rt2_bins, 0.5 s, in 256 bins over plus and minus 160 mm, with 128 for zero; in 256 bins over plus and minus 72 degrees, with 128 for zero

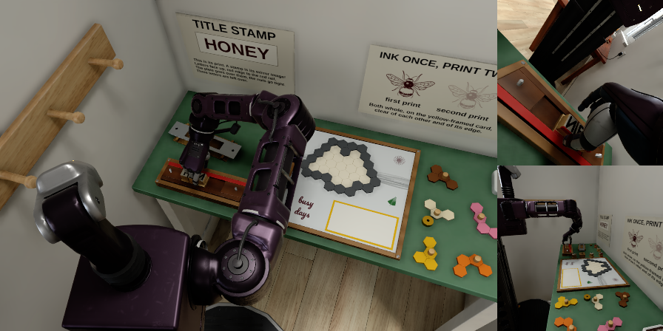R 424 -2 60, 5 14 -99, -95 32 0, 29, tips 12 10 105, 12 67 106, 6 37 58, -9 34 52, -18 34 46. Base. Camera -140 -249 980, 54 11 -84, 4 -99 -10

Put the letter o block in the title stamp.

0 170 103 141 132 127 97 154 128 128 128 128 128 128 128 128 130 128 128 129 128 128 129 128 128 128
